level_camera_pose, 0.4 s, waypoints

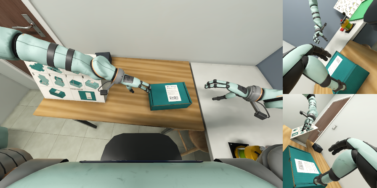R 328 382 226, -60 77 21, -64 -62 46, 70, tips 13 -2 104, 18 81 105, 3 81 105. L -6 390 240, 35 94 6, -93 34 16, 71, tips 13 2 104, 18 -81 106, 3 -81 105. Base. Head 0 53. Camera 581, 0 87 50, 100 0 0
R582595307440577521436438546070t500500500i500500500m500500500 L499598310535594506407534516071t500500500i500500500m500500500 B500500500 E500500

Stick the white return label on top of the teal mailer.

R582595306440577521436438546071 L498598310535594506407534516071
